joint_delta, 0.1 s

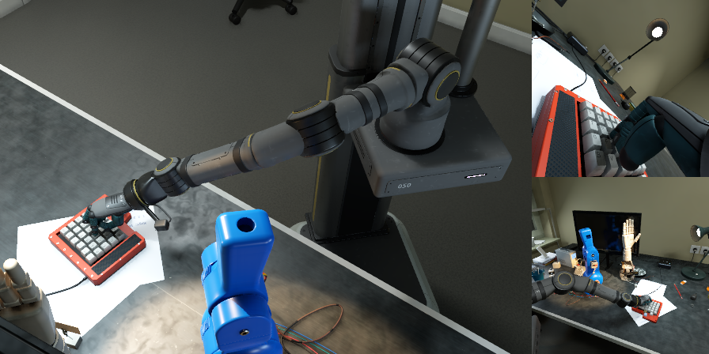R joints 62 89 -49 56 164 20 -112, 120 -688 779, 2 -45 -89, 4 -89 45, 0, tips 18 37 68, 14 41 105, 5 37 63. Torso joints 543. Camera 839 -455 1753, -63 11 -77, 17 98 0

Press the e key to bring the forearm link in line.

R499492503505491499503500t501501500i499502500m500500500
